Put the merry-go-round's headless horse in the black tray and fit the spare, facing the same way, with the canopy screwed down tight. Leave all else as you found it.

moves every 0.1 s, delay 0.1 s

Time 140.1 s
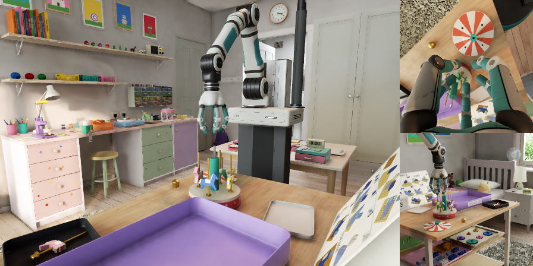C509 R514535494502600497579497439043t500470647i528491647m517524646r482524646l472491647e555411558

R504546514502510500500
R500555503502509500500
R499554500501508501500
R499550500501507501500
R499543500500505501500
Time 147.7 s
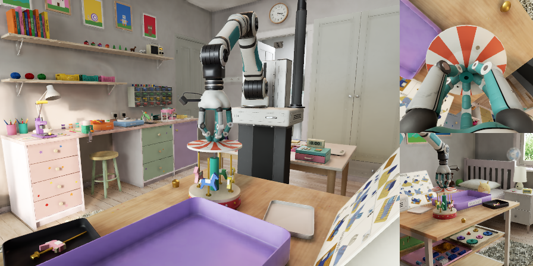C509 R512535447500600500581500558021t500482646i517495647m511515646r489516646l482494647e547430527

hold
hold
hold
R498504499t500509495i484503492l515508490
R498507499
R499508499
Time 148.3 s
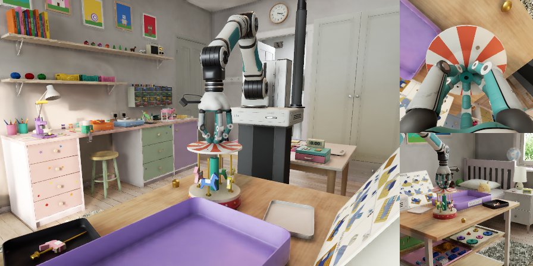C509 R512536447500600500581500558021t500482646i517495647m511515646r489516646l482494647e547431526

R499508499
R499508499
R498508499
R498508499
R498507499
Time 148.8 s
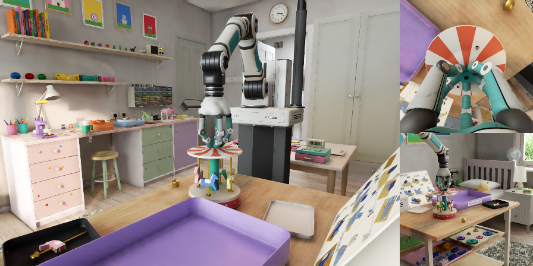C509 R512540447500600500581500558021t500482646i517495647m511515646r489516646l482495646e546432525

R498505499
hold
hold
hold
R499504499
R499507499
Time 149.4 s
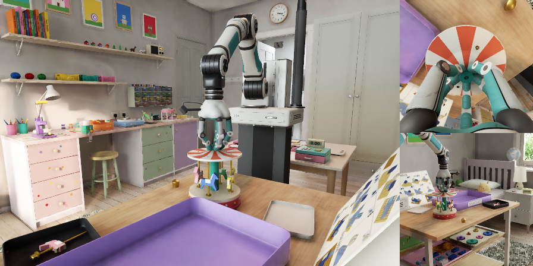C509 R512542447500600500581500558021t500482646i517495647m511515646r489516646l482495646e546432525

R498508499
R498507499
R498505499
hold
hold
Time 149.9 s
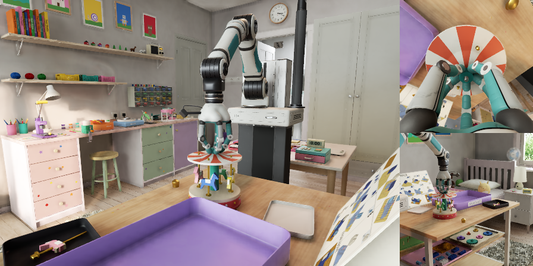C509 R512545447500600500581500558021t500482646i517495647m511515646r489516646l482495646e546433524

Rt500505498i492502496m494494496r504493496l508504496
Rt500499500i499500500m500499500r500499500l501500500
Ri501500500m500501500r500501500l499500500
hold
Rt500500499i501500499m500501499r500501499l500500499
Rt500499500m501501500r499501500l499500500
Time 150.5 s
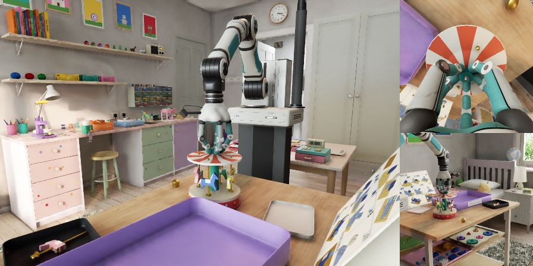C509 R512545447500600500581500558025t500481646i519495647m512517647r488518647l480494647e546433524

Rt500495500i505498500m503504500r497504500l495499500
R499502499t500491500i510496500m505507500r495507500l491497500
Rt500490500i510496500m505507500r494507500l491497500
Rr496504500l495498500
hold
hold
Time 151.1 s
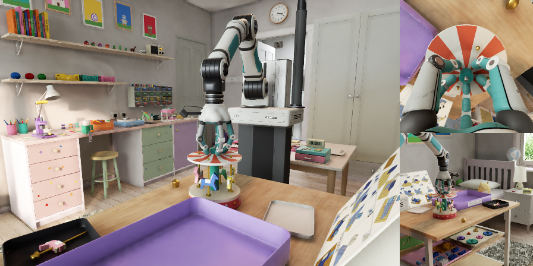C509 R512545447500600500581500558044t500470646i528491647m518524647r482525646l471491647e546433524

R498497499
R498490499
R496482501
R493476504500501500500
R483479513500503500500
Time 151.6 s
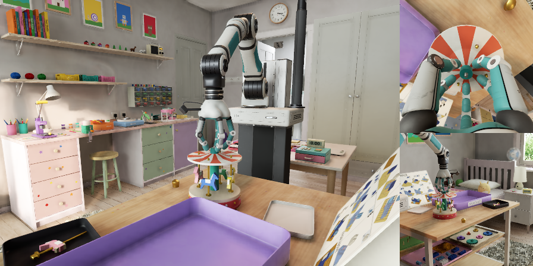C509 R512541447500600500581500558046t500469646i530491647m518525647r481525646l471491647e546432525

R470490527500504500500
R461498536500504500500
R459501538500504500500
R459502538501504500500
R459502538501505500500
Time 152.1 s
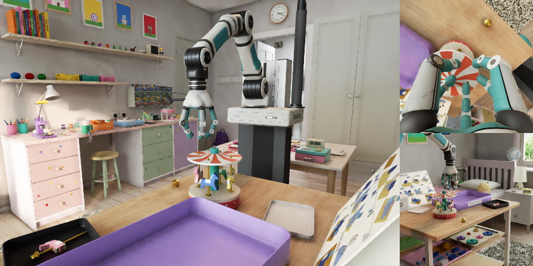C509 R497534462500600500585500553046t500469646i530491647m518525647r481525646l471491647e542426535

R460505536500505500500
R462513534500505500500
R471527526500505500500
R484544514500505500500
R494554504501505500500
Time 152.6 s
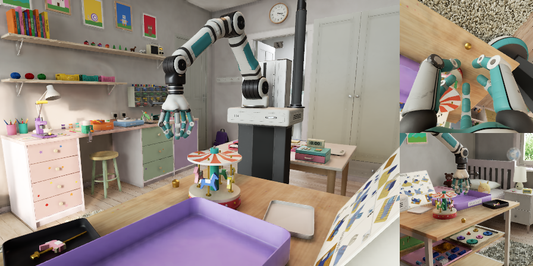C509 R478540481500600499589500545046t500469646i530491647m518525647r481525646l471491647e534426541

R498557499501505501500
R499554498500504501500
R499549499500503500500
R498539499
R499528499
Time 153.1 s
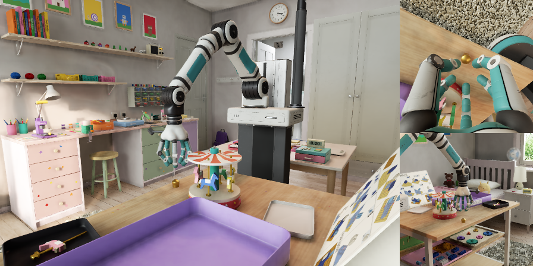C509 R477568482500600500593499538046t500469646i530491647m518525647r481525646l471491647e525438533

R499516499
R499507499
hold
hold
hold
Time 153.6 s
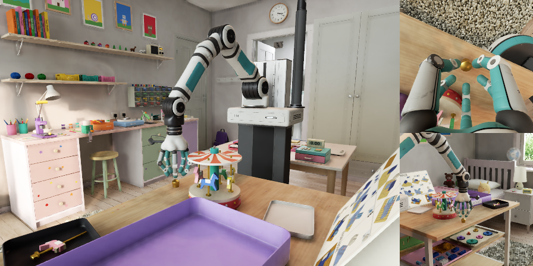C509 R476575482500600500593500537046t500469646i530491647m518525647r481525646l471491647e523442530

R498508499
R498515498
R498518498
R498517498
R498515499
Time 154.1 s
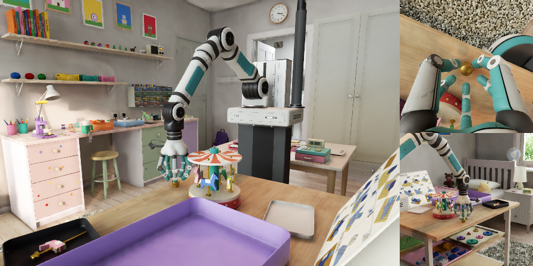C509 R476581482500600500593499537046t500469646i530491647m518525647r481525646l471491647e521445529

R499512499
R499508499
R499504499
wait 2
Rt500501500i498500500m499498500r501499500l502500500
Rt500504500i495501500m497496500r503497500l505501500
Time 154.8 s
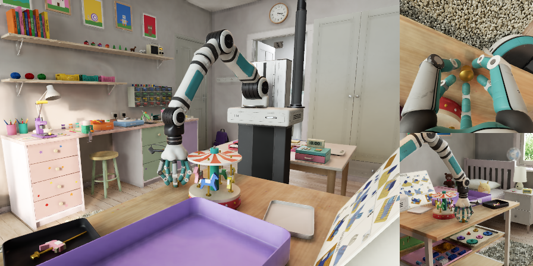C509 R476584482500600500593500537046t500469646i530491647m518525647r481525646l471491647e520448528

Rm497496500
Rt500504500i495502500m497496500r503497500l505502500
Rt500504500i495502500m497496500r503496500l505502500
Rt500504500i495502500m497496500l505502500
Rt500504501i494502500m496495500r503496501l505502500
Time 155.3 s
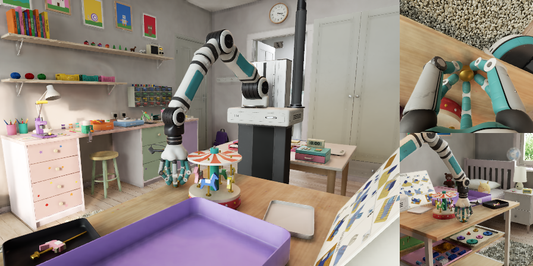C509 R476584482500600500593500537033t500475646i523493647m514519647r485520646l478493647e520448528

Rt500504500i494502499m496495499r503496500l505502499
Rt500505500i494502500m499499500r503496500l501500500
Rt500505499i499500499m500500499l501500499
Rt500503498i493502496m496494497r504495497l507502497
Rt500508495i486505492m490486492r509488492l516505492
Rt500513492i479507487m486481487r513482487l522507487
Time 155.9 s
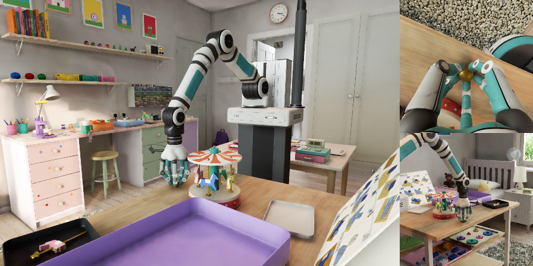C509 R476584482500600500593500537026t500480647i519494647m512517647r488518648l480494647e520448528

Rt500514492i478508487r513482487l522507487
hold
Rm487482487
Rt500513493
hold
R498501499
R498494499
R499486499
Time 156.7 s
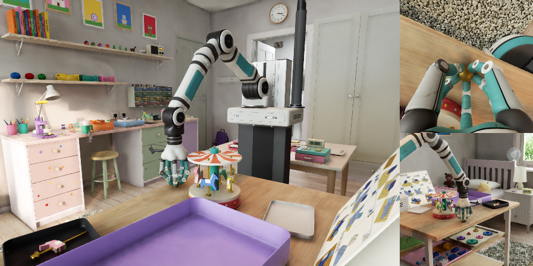C509 R476584482500600500593500537023t500481646i518494647m511516647r489516646l481494647e520448528

R499474499500499500500
R499465499500498500500
R498456499500496500500
R499452500500495500500
R499450499500495500500
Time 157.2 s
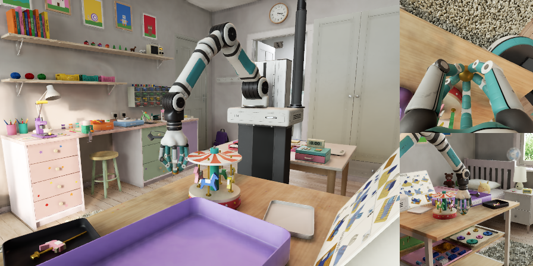C509 R476568482500600500592500540023t500481646i518494647m511516647r489516646l481494647e525438533

R499450499500495499500
R499450499501495499500
R500451497501495500500
R508458489500494500500
R518468479500494499500
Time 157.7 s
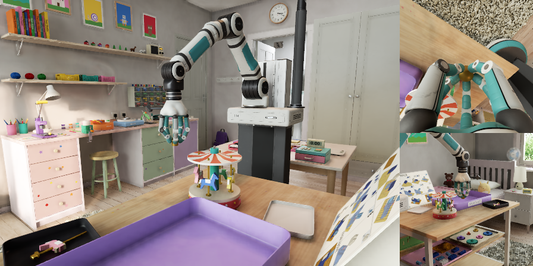C509 R477540482499600500587501549023t500481646i518494647m511516647r489516646l481494647e533426541

R528483470501494499500
R534495465501495500500
R536501463500495500500
R536502463500495499500
R535502463500495499500
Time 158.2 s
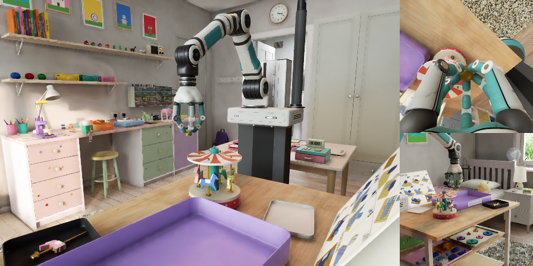C509 R492531467499600500582500558023t500481646i518494647m511516647r489516646l481494647e541424538

R535502463499495500500
R532503467499496500500
R526505472500496499500
R515509482500497499500
R505512492
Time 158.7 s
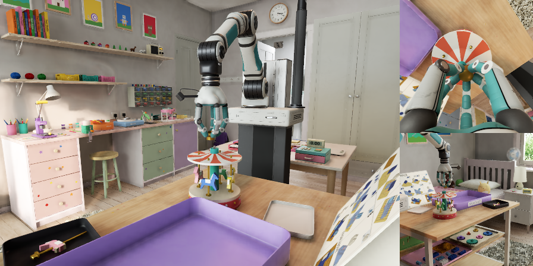C509 R510532449500600500576500564023t500481646i518494647m511516647r489516646l481494647e547428529

R500508498499499500500
hold
hold
R498502499
hold
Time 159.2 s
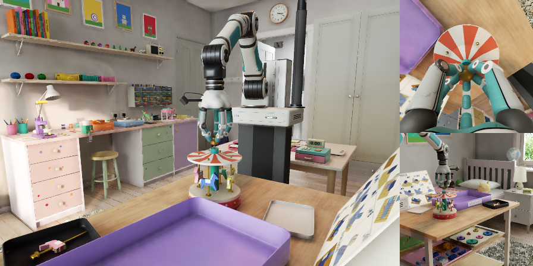C509 R512535447500600500575500566023t500481646i518494647m511516647r489516646l481494647e547430527

hold
R498504499
R498506499
R498506499
R498505499
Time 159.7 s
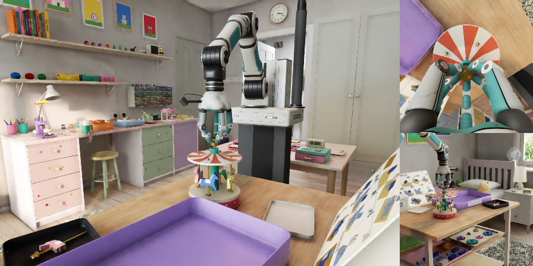C509 R512536447500600500575500566023t500481646i518494647m511516647r489516646l481494647e547430527

R498505499
R498504499
R498503499
Ri479509487r512482488l521508487
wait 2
R498503498500522500500
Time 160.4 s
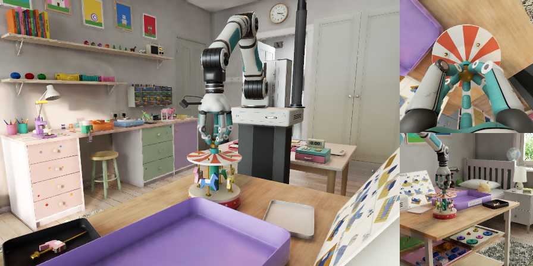C509 R512537447500600500575500566023t500481646i518494647m511516646r488516646l481494647e547430526

R498503499500545500500
R499503499500554499500
R499503499500555499500
R498504499501555500500
R498504499501555500500
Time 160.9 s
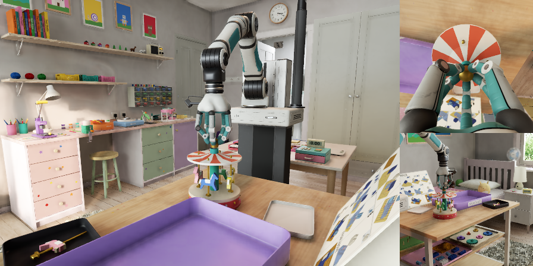C509 R512537447500600499600500500023t500481646i518494647m511516646r489516646l481494646e547431526

R498504499500555500500
R498504499500555500500
R498504499500555500500
R498504499500555500500m486483487
R498504499500555500500
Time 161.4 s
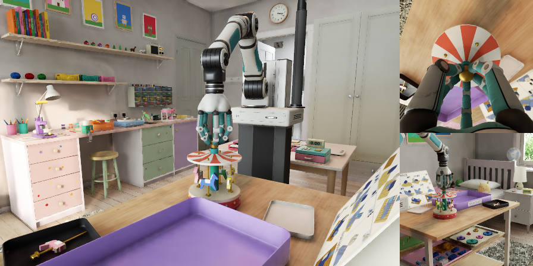C509 R512537447500600500554500416023t500481646i518494647m512515646r489516646l481494646e547431526

R498504499500555499500
R498504499500555499500
R498504499501555500500
R498504499501554500500
R498504499500554500500
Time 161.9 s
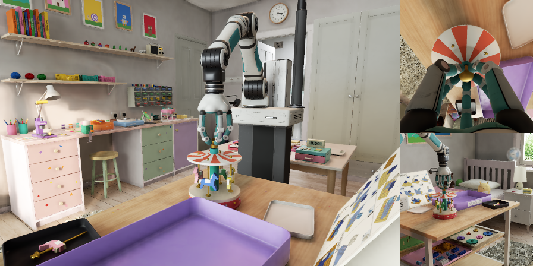C509 R512537447500600500458500409023t500481646i518494647m511516646r489516646l481494646e547431526

R498504500500555500500
R498504500500555500500
R498504500500555499500
R498504500500555499500
R498504500500555500500
